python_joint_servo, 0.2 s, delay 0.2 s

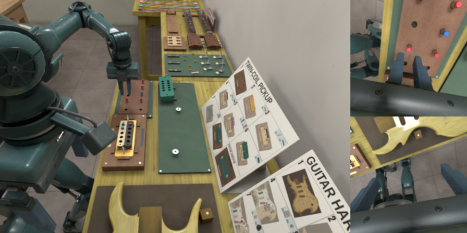R joints 146 48 -112 105 -50 102 -126, 364 -219 1163, 0 0 -100, 0 -100 0, 110. L joints 120 85 -117 135 -86 90 -34, 303 321 926, 0 -1 -100, 99 12 0, 17. Torso joints 343. Base. Camera 525 -386 1471, -2 73 -68, 100 7 5
right.servo_j([2.540, 0.837, -1.949, 1.832, -0.875, 1.777, -2.197])
right.gripper.move(0.110)
left.servo_j([2.093, 1.487, -2.047, 2.357, -1.505, 1.567, -0.588])
left.gripper.move(0.017)
torso.move(0.343)
base.move(0.000, 0.000, 0.000)

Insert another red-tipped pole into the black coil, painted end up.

left.servo_j([2.060, 1.504, -2.065, 2.354, -1.552, 1.545, -0.606])
